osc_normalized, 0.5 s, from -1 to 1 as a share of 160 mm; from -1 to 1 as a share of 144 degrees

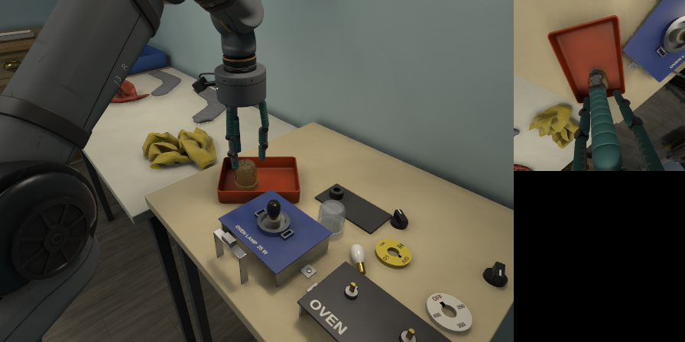R 593 310 94, 1 1 -100, -20 -98 -1, 62. Camera 235 -182 474, 51 64 -58, 77 -63 -2

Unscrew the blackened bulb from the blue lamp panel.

[-0.196, -0.497, 0.250, 0.003, 0.003, -0.402, 0.43]
